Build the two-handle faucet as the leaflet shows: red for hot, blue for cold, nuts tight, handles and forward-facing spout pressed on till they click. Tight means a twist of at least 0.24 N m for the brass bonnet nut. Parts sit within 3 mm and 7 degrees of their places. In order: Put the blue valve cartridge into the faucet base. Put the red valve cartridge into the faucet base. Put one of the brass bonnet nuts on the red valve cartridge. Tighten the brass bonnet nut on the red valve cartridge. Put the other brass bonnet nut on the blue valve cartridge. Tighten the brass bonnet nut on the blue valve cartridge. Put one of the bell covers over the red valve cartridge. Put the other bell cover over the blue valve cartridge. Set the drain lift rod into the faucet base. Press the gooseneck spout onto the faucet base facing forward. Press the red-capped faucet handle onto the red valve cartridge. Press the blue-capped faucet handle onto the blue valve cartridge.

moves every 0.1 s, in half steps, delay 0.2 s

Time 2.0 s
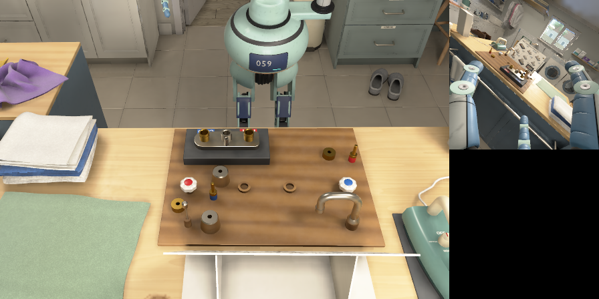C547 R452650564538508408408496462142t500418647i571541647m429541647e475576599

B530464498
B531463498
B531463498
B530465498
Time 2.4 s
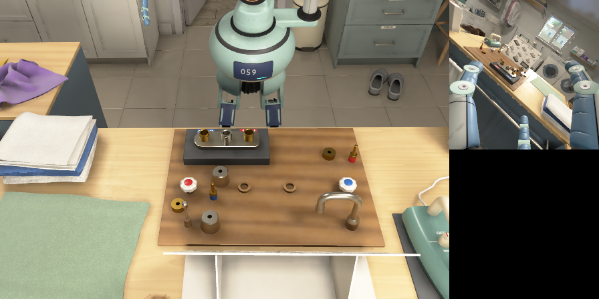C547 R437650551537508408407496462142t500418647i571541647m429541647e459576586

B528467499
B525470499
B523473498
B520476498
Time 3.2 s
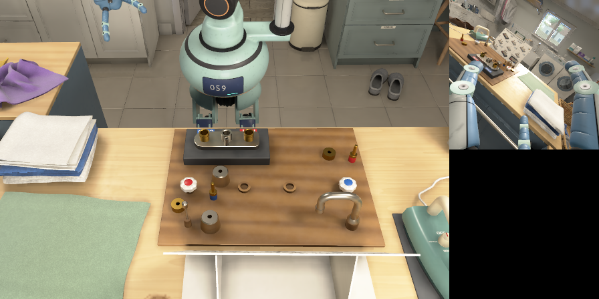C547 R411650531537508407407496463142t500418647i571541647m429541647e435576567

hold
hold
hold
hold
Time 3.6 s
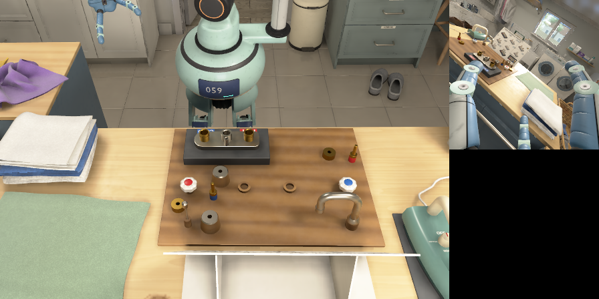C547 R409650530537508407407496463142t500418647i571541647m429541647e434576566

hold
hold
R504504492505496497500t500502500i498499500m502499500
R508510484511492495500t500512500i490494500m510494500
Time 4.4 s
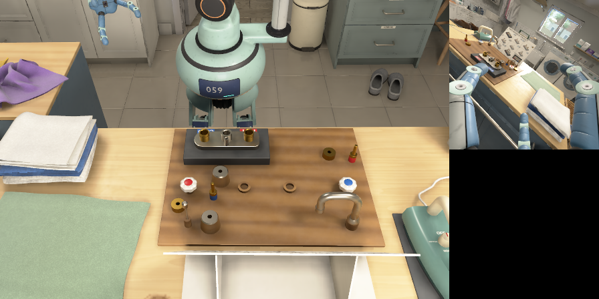C547 R412653526544515412410505456125t500429647i561535647m439535647e434576561

R518528463529478489500t500505500i489494500m511494500
R518526463530478491500t500506500i489494500m511494500
R521526463529480492500t500508500i490494500m510494500
R521528463530482494500t500508500i490494500m510494500
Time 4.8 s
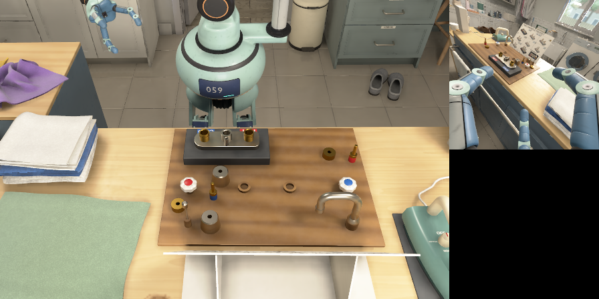C547 R416659518559527424420523445102t500437646i549529647m451529647e434577553

R521526463531482495500t500509500i490494500m510494500
R519526465532482497500t500509500i490494500m510494500
R519526465534482500500t500509500i490494500m510494500
R520526462533482501500t500512500i490494500m510494500
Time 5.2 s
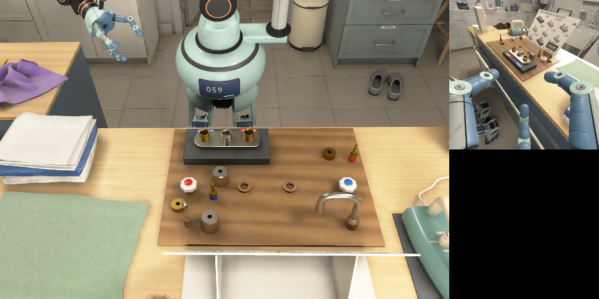C547 R421666509572541444430542442073t500449646i536521647m464521647e436577545

R520526462532484504500t500512500i490494500m510494500
R520526462533486506500t500512500i491495500m509495500
R520524459533486509500t500512500i495497500m505497500
R519524457531486513500t500512500i496498500m504498500
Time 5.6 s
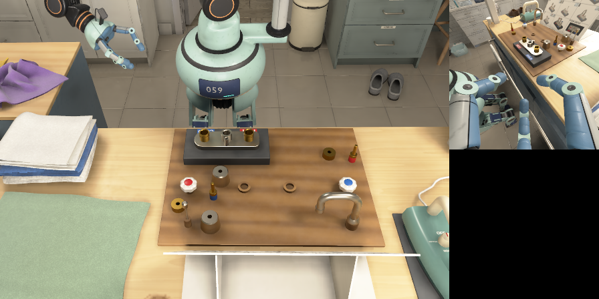C547 R425672501576554465436555446045t500463647i524514647m476514647e439578536

R519524455530486515500t500503499i495497498m505497498
R520522452530488518500t500511496i482490492m518490492
R522520448529488521500t500504499i495497498m505497498
R524518444526488523500t500514495i487492493m513492493
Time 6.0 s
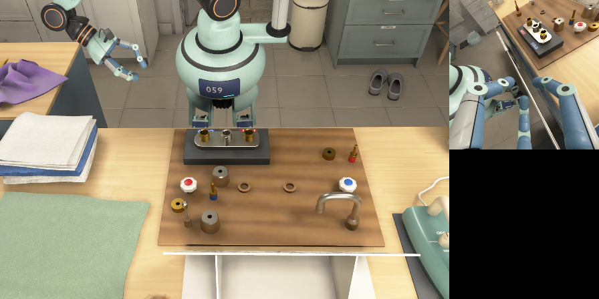C547 R429677493573566485436560452031t500472646i519511646m481511646e444578527

R526516440523490525500t500498502i506503503m494503503
R529516433521492529500i510506505m490506505
R534512427517494532500
R538508422514494534500
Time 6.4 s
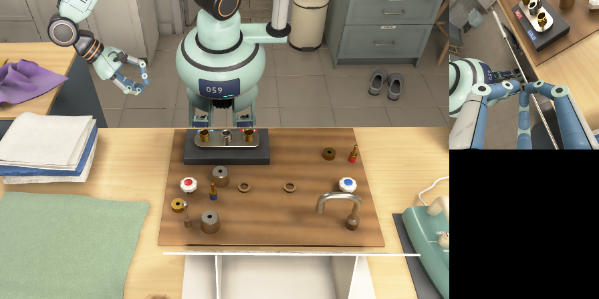C547 R434681481561579505429557458014t500480644i511506643m489506643e452579519

R545504415510494535500m498501500
R552500410504496534500i501500500
R557496411497498534500
R563490412493500532500
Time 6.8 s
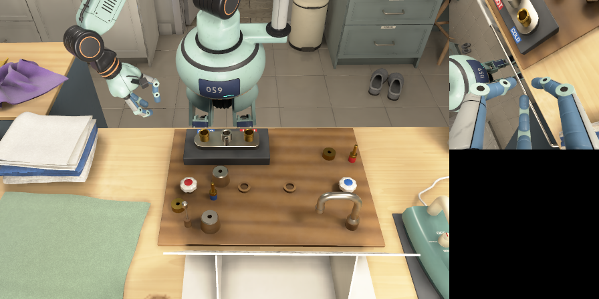C547 R443683463539591515418542460031t500476646i520512647m480512647e462579511

R566486417490500527500
R568484420487500524500
R572482425485500520500
R577478429484500519500
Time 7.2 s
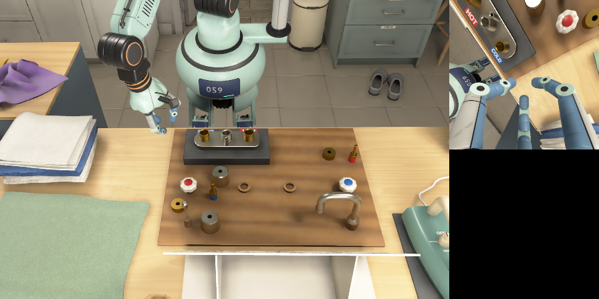C547 R456681444517598511412520458031t500476646i520511647m480511646e473578508

R579474432482500515500
R580478436481502511500
R574494435484502509500
R562518435490500507500
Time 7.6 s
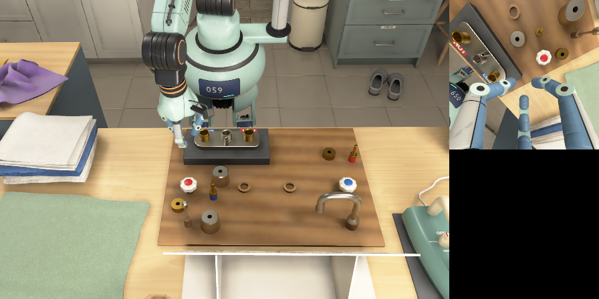C547 R473676428504600499410504457031t500476646i520511647m480511646e482578507

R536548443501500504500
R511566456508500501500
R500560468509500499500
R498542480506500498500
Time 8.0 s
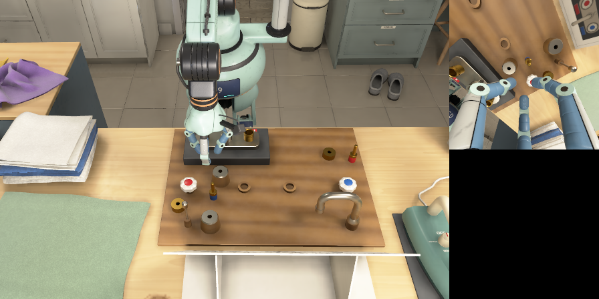C547 R483682415499600496409498458031t500476646i520511647m480511646e486588496

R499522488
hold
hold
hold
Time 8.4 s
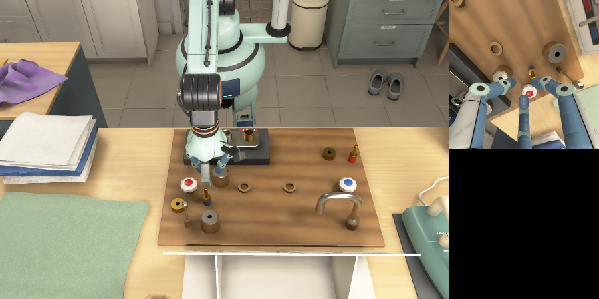C547 R483690411500600500409500458031t500476646i520511647m480511646e486594491

R494500495500494500500
R487500485500488500500
R478502476500482500500
R475502471500478500500
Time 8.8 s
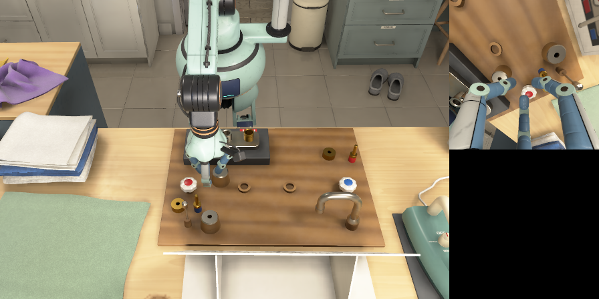C547 R482690410500600500411500455031t500476646i520511647m480511646e485595490

R475502471500478500500
R476500470498478501500
R481502477498482501500
R487502485500488500500
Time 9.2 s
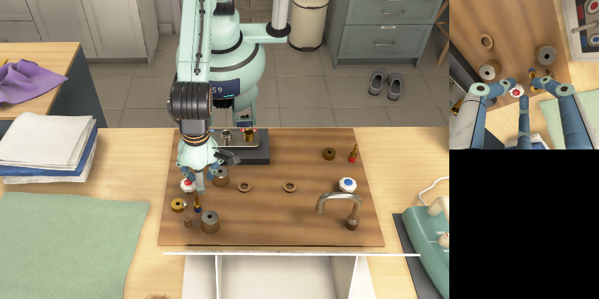C547 R477690404500600500419500442031t500476646i520511647m480511646e483600486

R493500493500494500500
hold
hold
hold
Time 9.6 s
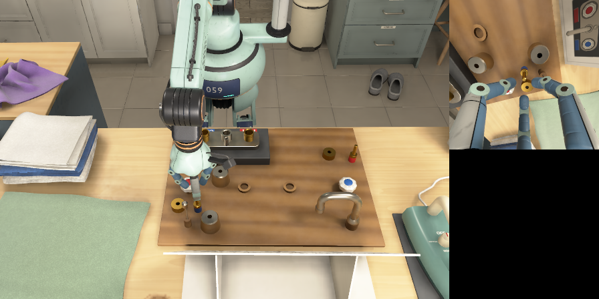C547 R474690401500600500424500435031t500476646i520511647m480511646e482603484

R500516497
R500534497
R500540500
R500536500
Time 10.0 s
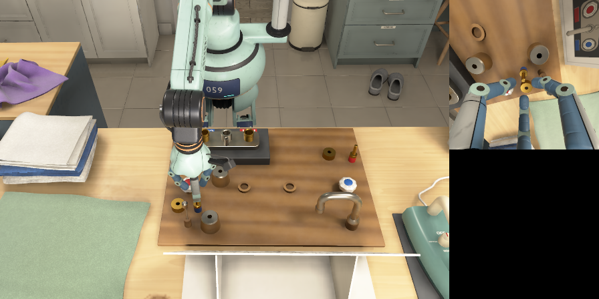C547 R475694401500600500424500435031t500476646i520511647m480511646e482604483

R501532502
R501528502
R500516500
hold
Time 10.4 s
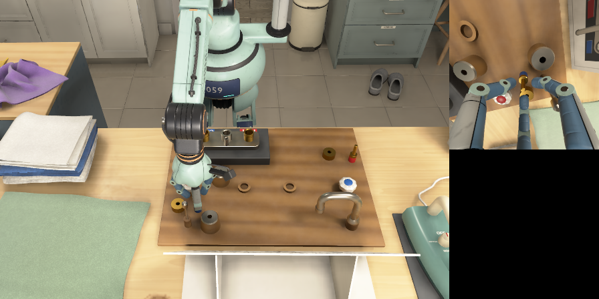C547 R475701401500600500424500435031t500476646i520511647m480511646e482607482

hold
Rt500504500i495497499m504498500
hold
Rt500504500i495498500m504498500
Rt500504500i496498500m504498500
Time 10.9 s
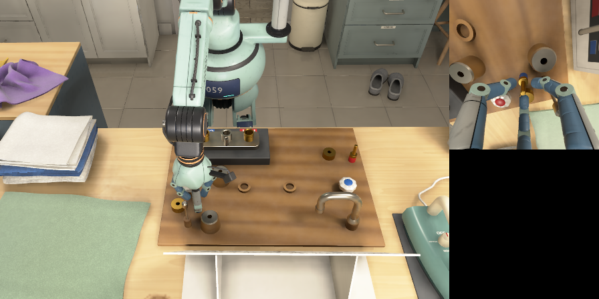C547 R475701401500600500424500435025t500479646i517510646m483510646e482607482

Rt500504500i496498500m504498500
Rt500504500i496498500m504498500
Rt500504500i496498500m504497500
Rt500504500i496498500m504497500
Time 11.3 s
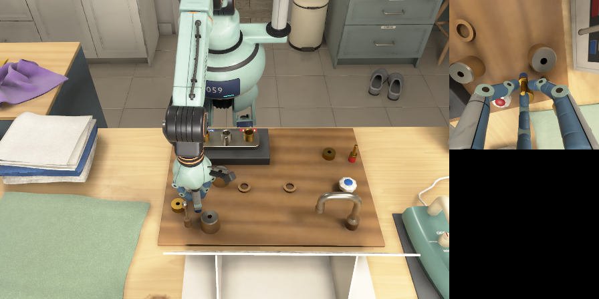C547 R475701401500600500424500435015t500484646i513507646m487508646e482607482

Rt500504500i496497500m504497500
Rt500504500i496497500m504498500
Rt500499500i496497500m501500500
Rt500507496i491495494m510495494
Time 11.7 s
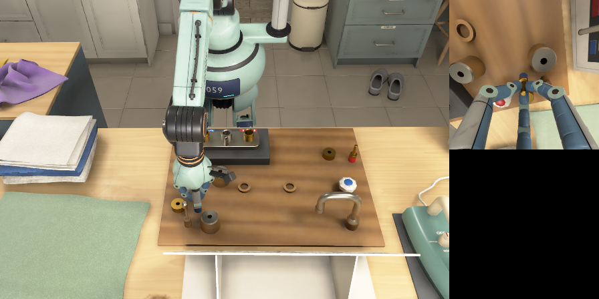C547 R475701401500600500424500435006t500488647i509505647m490505647e482607482

Rt500515491i482490486m519489486
Rt500516491i482490486m519489486
R500498500t500514492i484491488m517490488
R501482504t500514493i484491489m517489488
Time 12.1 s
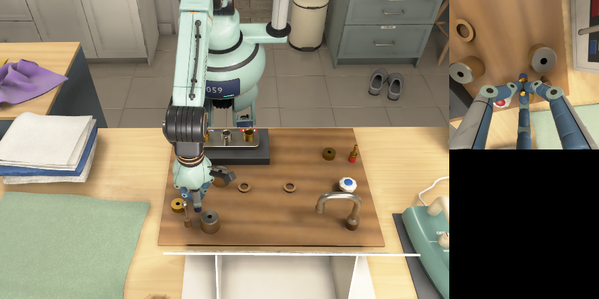C547 R475701401500600500424500435003t500489646i507504645m492505646e482607482

R502462513
R502442530t500515492i483490488m518489487
R501434550m518488487
R502436569t500516491i481489486m520487486
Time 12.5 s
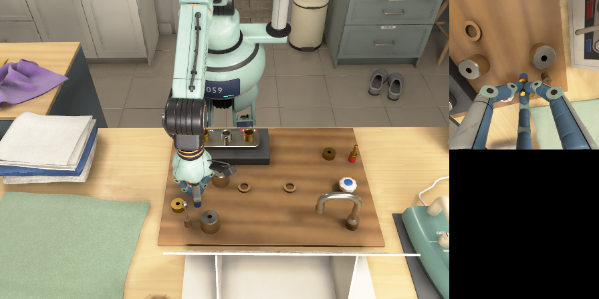C547 R475694404500600500424499435003t500489646i507504645m492505646e482601485

R505444584502500499500t500518489i479487484m522486483
R505462594t500520488i478487482m523485481
R505476601
R508488605
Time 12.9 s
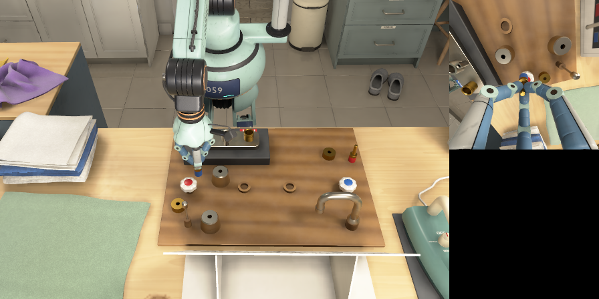C547 R476683422500600499424499435003t500489645i507504645m492505646e483583500

R507494603m523485482
R506498596
R504500583
R503500564
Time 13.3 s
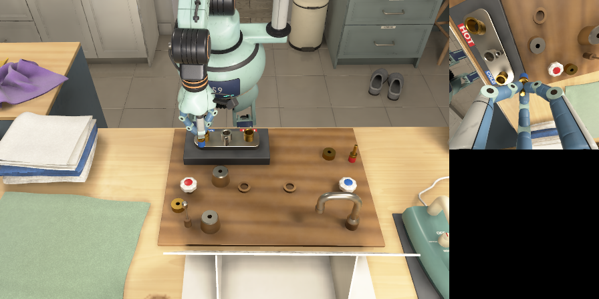C547 R477681444500600499424499435002t500489646i506504645m492505646e484572517

R502500545
R502500523
hold
hold
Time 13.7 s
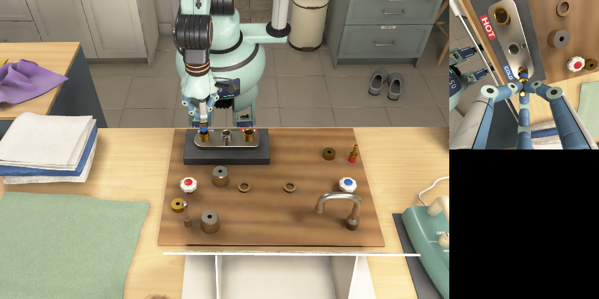C547 R478681454500600500424500435002t500489646i506504645m492505646e485568524

Ri479486483m522484482
R500502500
R500510497504500502500
R501518494507500503500
